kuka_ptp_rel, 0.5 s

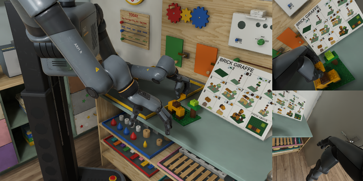R joints 1 147 -42 144 -17 -12 145, 395 -315 986, 0 0 -100, 100 0 0, 96, tips 17 -13 122, 29 106 123, 6 107 125, -18 107 121. L joints 10 18 -35 103 -17 -94 80, 532 183 831, 3 0 -100, -71 -70 -2, 25, tips 16 -24 123, 25 -65 125, 6 -66 124, -13 -42 57. Torso joints 680. Base. Camera 438 -987 1464, -11 88 -47, 99 12 -1

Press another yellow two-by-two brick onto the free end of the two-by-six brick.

R: PTP_REL {A1 -0.09, A2 -0.19, A3 -0.07, A4 -0.07, A5 -0.11, A6 -0.09, A7 -0.06}
L: PTP_REL {A1 0.63, A2 -2.31, A3 -3.61, A4 -5.85, A5 -1.77, A6 3.72, A7 3.16}
L: GRIP(10.5)
